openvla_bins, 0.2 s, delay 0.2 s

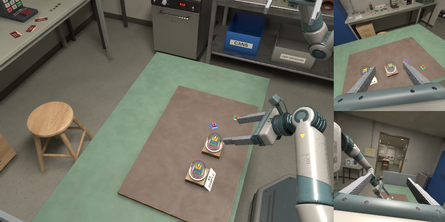R 383 -303 847, -45 72 -54, -89 -35 28, 128. L 236 68 948, -59 15 79, 57 -62 54, 100. Camera 947, -2 -67 -74

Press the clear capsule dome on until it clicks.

128 128 128 128 128 128 255 128 128 128 128 128 128 199
